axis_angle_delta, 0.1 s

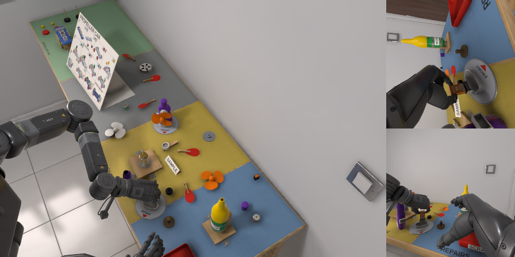R 423 -6 132, 13 81 -57, 77 28 57, 96, tips 15 -12 123, 21 106 124, 4 106 125, -13 107 122, -28 104 102. L 463 230 65, 35 60 -72, -87 50 0, 11, tips 15 -29 124, 16 -65 125, 7 -45 62, -10 -43 56, -22 -42 51. Base. Camera 546 -400 1168, 7 64 -77, 99 -10 0

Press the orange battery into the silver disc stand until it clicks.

right position: 0.0 0.0 0.0; thumb: 0.0 0.0 0.0
left position: 0.0 0.0 -0.1; rotation: -0.99 0.16 -0.01 0.5; gripper: 0.0; thumb: 0.2 -1.9 -0.6; index: 0.2 1.7 -0.6; middle: 0.0 0.0 0.0; ring: 0.0 0.0 0.0; little: 0.1 0.0 0.0
